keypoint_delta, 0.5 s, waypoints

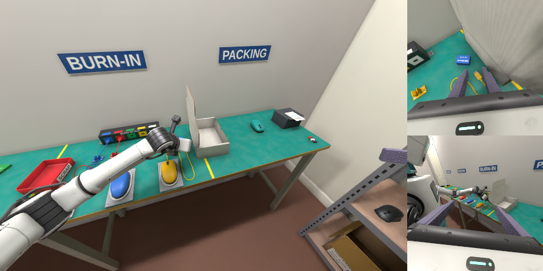R 311 164 110, -90 18 39, 43 26 86, 128. L -91 450 477, 14 73 67, 98 0 -21, 42. Camera 1279, 0 63 78, 100 0 0

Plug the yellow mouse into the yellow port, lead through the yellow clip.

R500500500 L505510494475500514472500494
